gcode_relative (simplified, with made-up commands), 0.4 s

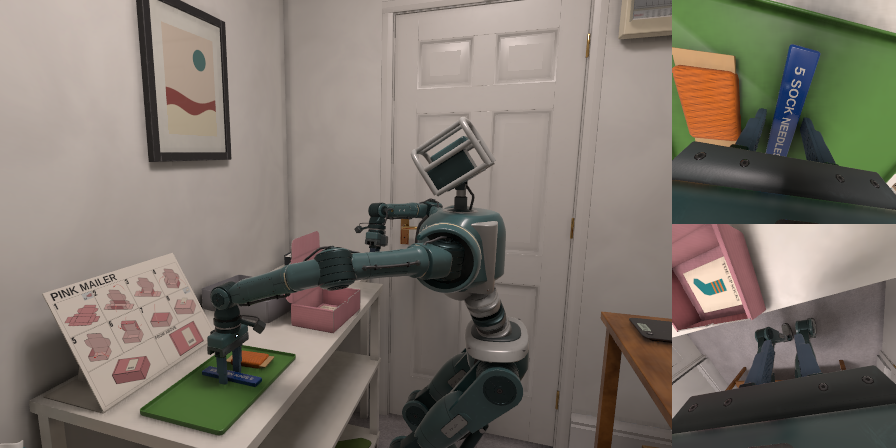R 353 -209 152, 1 26 -97, -8 -96 -26, 30. L 551 461 16, 0 0 -100, 3 100 0, 49. Base. Camera -57 1318 574, 34 -93 -17, -94 -34 -1

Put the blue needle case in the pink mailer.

T2 G91 G1 X-0.2 Y0.1 Z-0.4 A0.0 B0.0 C0.0 S28.5
